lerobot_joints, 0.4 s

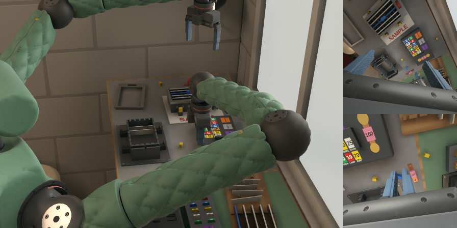R joints 122 39 -120 113 -70 73 -73, 706 -139 106, 0 1 -100, -69 -73 0, 12. L joints 119 17 -104 65 117 -97 46, 915 30 341, 0 0 -100, 0 -100 0, 110. Torso joints 460. Base. Camera -450 -1016 1127, 64 55 -54, 66 -75 1
{"right_j1.pos": 122.3, "right_j2.pos": 39.0, "right_j3.pos": -119.9, "right_j4.pos": 112.6, "right_j5.pos": -70.0, "right_j6.pos": 73.2, "right_j7.pos": -72.6, "right_grip.pos": 11, "left_j1.pos": 118.9, "left_j2.pos": 16.8, "left_j3.pos": -104.0, "left_j4.pos": 64.6, "left_j5.pos": 116.7, "left_j6.pos": -97.2, "left_j7.pos": 46.2, "left_grip.pos": 100, "t1.pos": 459.7, "forward.pos": 0.0, "left.pos": 0.0, "turn_left.pos": 0.0}

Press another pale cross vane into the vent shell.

{"right_j1.pos": 124.2, "right_j2.pos": 49.3, "right_j3.pos": -123.0, "right_j4.pos": 112.7, "right_j5.pos": -72.4, "right_j6.pos": 76.5, "right_j7.pos": -80.2, "right_grip.pos": 11, "left_j1.pos": 118.9, "left_j2.pos": 16.8, "left_j3.pos": -104.0, "left_j4.pos": 64.6, "left_j5.pos": 116.7, "left_j6.pos": -97.2, "left_j7.pos": 46.1, "left_grip.pos": 100, "t1.pos": 460.0, "forward.pos": 0.1, "left.pos": 0.0, "turn_left.pos": 0.0}
